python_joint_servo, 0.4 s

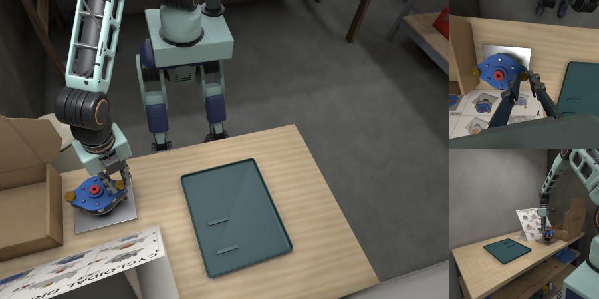R joints 29 39 2 88 -2 53 -48, 519 -257 117, 0 0 -100, -37 93 0, 23. Torso joints 364. Base. Camera 905 -142 806, -51 21 -83, 27 96 8
arm.servo_j([0.511, 0.674, 0.040, 1.537, -0.035, 0.933, -0.832])
arm.gripper.move(0.023)
torso.move(0.364)
base.move(0.000, 0.000, 0.000)

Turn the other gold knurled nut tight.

arm.servo_j([0.368, 0.684, -0.169, 1.530, 0.125, 0.946, -0.056])
arm.gripper.move(0.000)
